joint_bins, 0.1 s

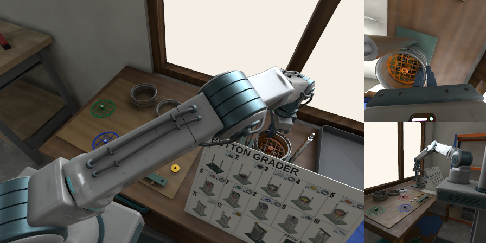R joints 46 69 21 54 -22 61 -130, 605 -415 119, 0 0 -100, 98 22 0, 8. Torso joints 588. Base. Camera 59 -264 753, 59 21 -78, 35 -94 2

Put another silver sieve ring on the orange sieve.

128 129 128 128 128 127 128 0 128 128 128 128
